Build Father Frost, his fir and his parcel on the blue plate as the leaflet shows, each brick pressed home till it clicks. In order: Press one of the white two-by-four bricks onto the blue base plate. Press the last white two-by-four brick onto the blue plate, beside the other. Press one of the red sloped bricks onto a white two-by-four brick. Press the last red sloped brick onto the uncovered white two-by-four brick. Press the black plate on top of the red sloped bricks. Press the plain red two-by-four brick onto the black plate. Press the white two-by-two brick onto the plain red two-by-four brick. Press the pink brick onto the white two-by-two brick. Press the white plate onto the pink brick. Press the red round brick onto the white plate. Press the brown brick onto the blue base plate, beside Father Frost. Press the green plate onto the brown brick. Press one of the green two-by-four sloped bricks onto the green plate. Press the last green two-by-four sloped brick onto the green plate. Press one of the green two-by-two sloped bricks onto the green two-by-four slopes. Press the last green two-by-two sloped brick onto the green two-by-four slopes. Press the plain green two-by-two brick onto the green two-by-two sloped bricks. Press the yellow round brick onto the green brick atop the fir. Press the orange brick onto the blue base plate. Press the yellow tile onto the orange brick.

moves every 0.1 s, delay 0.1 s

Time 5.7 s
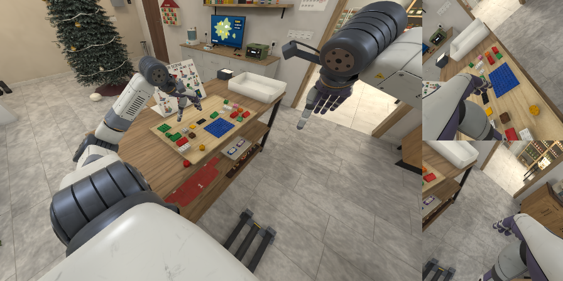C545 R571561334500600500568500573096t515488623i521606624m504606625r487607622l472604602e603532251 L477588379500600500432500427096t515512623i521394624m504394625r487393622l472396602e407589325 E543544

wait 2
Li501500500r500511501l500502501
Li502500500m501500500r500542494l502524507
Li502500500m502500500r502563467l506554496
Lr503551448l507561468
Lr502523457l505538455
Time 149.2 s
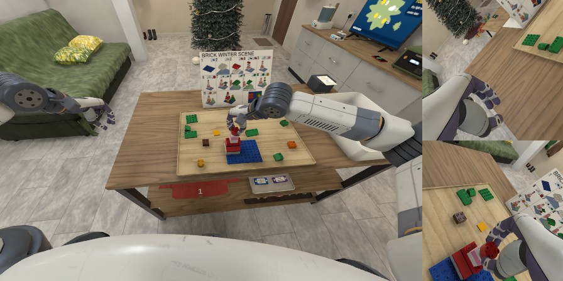C552 R525606346500600500443500582024t515528625i524566625m506567625r490543556l478542551e614562291 L402594343500600500474500403016t515469624i524438626m506438625r490460566l478461560e359549246 E505551

R500511499
R500513501
R500514501
R500513501
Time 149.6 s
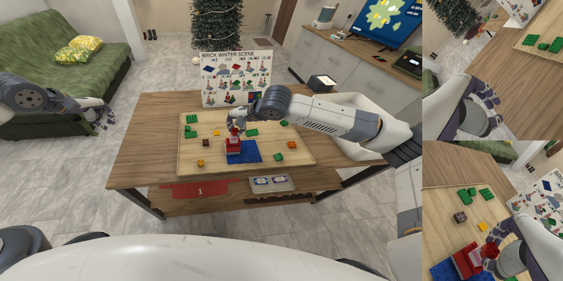C552 R525607346500600501443499582024t515527625i524566625m506566625r490543556l478542551e614563291 L402594343500600500474500403016t515469624i524438626m506438625r490460566l478461560e359549246 E505551

hold
R501508501
R501503500
hold
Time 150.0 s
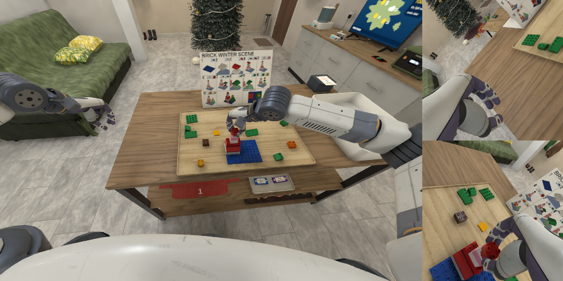C552 R525608346500600501443499582024t515527625i524565625m506566624r490543556l478542551e614563291 L402595343500600500474500403016t515469624i524438626m506438625r490460566l478461560e360549246 E505551

hold
R500503500
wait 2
R500502501t501510498i499496499m500496499
R500501501t500501500i500500501m500499500
Rt500498500i500502500m500502500
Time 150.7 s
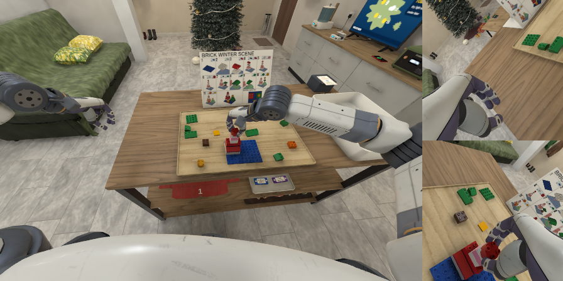C552 R525607345500600500443500582024t515527625i524566625m506567625r490543556l478542551e614563291 L402595343500600500474500403016t515469624i524438626m506438625r490460566l478461560e359549246 E505551

R501501500t500496500i500504500m500504500
Rt500494499i500507499m500507500r500499502l500499501
R500498500r500496504l501497503
R499493500t500498500m500502501r500499505l500499504
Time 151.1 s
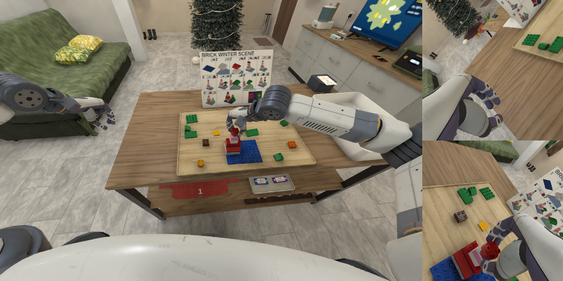C552 R525608345500600500443500582033t515522625i524570625m506571625r490543556l478542551e614563290 L402595343500600500474500403016t515469624i524438626m506438625r490460566l478461560e359549245 E505551

R499486501r500499503l500499503
R496480501500502500500r500501505l500501504
R490478503500505500500l501499504e491486510
R480485505500509500500l501499504
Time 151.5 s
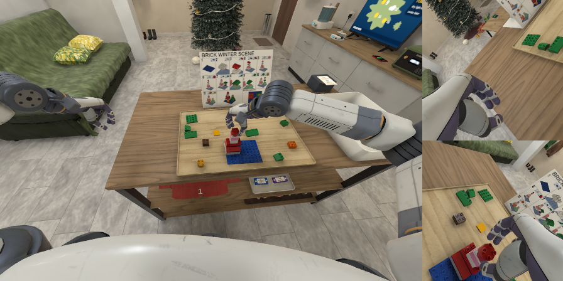C552 R524603345500600500444500583038t515520625i524574625m506573626r490541561l478540555e614561291 L402595343500600500474500403016t515469624i524438626m506438625r490460566l478461560e359549246 E505551

R472498508500513500500r500500502
R465516509500516500500
R463531511500518500500r500499501
R463541510500518500500r500499501
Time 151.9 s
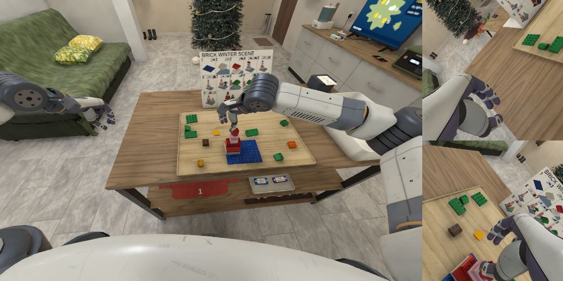C552 R515601348500600500457500590038t515520625i524574625m506573626r490541565l479539559e605560299 L402594343500600500474500403016t515469624i524438626m506438625r490460566l478461560e359549246 E505551

R464543510501518500500
R466542509501517500500e454521516
R469537508501515500500e458519512
R476529507500512500500
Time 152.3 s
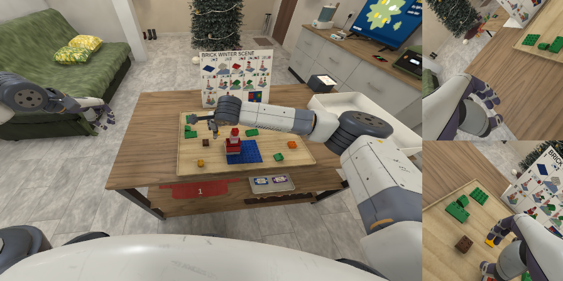C552 R501617352500600500480500598038t515520625i524574625m506573626r490540566l479539559e587569306 L402595343500600500474500403016t515469624i524438626m506438625r490460566l478461560e359549246 E505551

R483521504500508500500
R492510503
R497504500501502500500
hold
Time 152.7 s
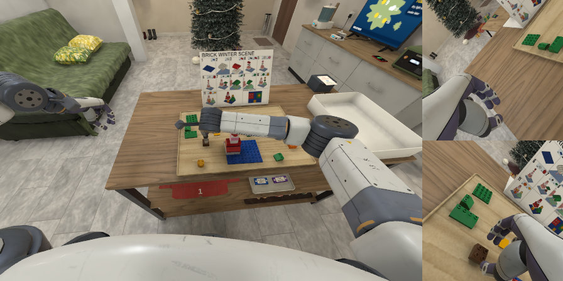C552 R494626354500600500492500600038t515520625i524574625m506573626r490540566l479539559e577574309 L402595343500600500474500403016t515469624i524438626m506438625r490460566l478461560e360549245 E505551

R500500500500500500500
hold
hold
hold
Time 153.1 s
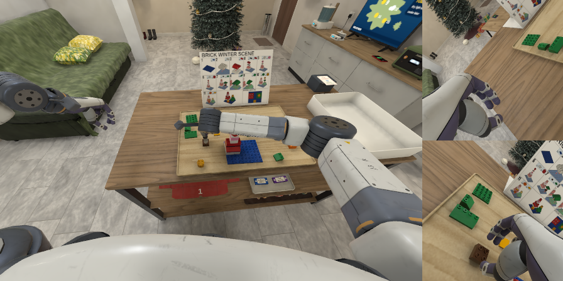C552 R494626354500600500492500600038t515520625i524574625m506573626r490540566l479539559e577574309 L402595343500600500474500403016t515469624i524438626m506438625r490460566l478461560e359549246 E505551

R500510500
R500519500
R500524500
R500519500
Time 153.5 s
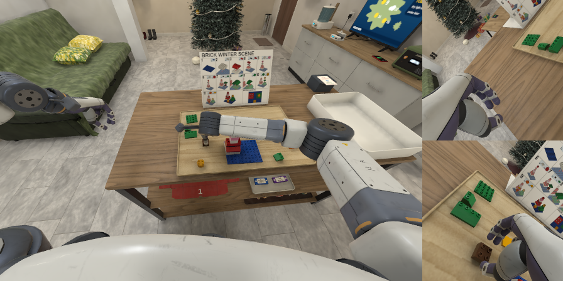C552 R494629354500600500492500600038t515520625i524574625m506573626r490540566l479539559e577576308 L402595343500600500474500403016t515469624i524438626m506438625r490460566l478461560e359549246 E505551

R500512500
hold
hold
hold
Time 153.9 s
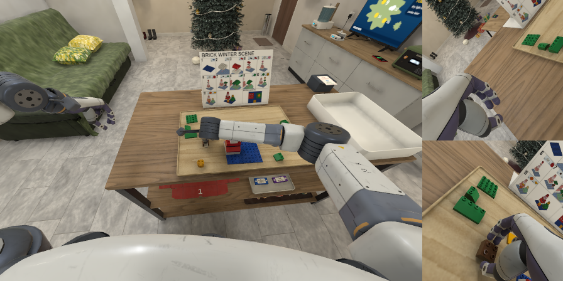C552 R494635354500600500492500600038t515520625i524574625m506573626r490540566l479539559e576579307 L402595343500600500474500403016t515469624i524438626m506438625r490460566l478461560e359549246 E505551

R500501500t500506500i500496501m500494500
R500502500
Rt500506500i500495500m500494500
Rt500501500i500493500m500499500
Ri500493499
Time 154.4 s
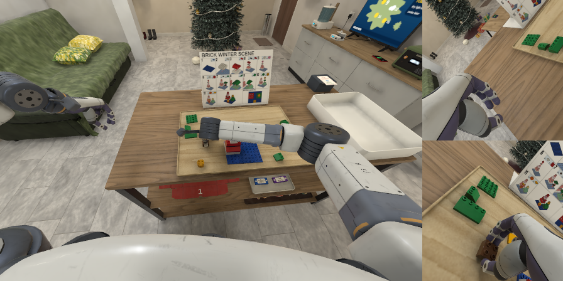C552 R494635354500600500492500600029t515524625i524569626m506568626r490540566l479539559e576579307 L402595343500600500474500403016t515469624i524438626m506438625r490460566l478461560e359549246 E505551

R500500500t501509498i499496499m500495498
R500497500t503526492i498490497m500487495r500500498l500501498
R500492500t505540483i497483494m499481492r500500497l501500497
R500483500t505543480i497479492m499479490l501500497e501489503
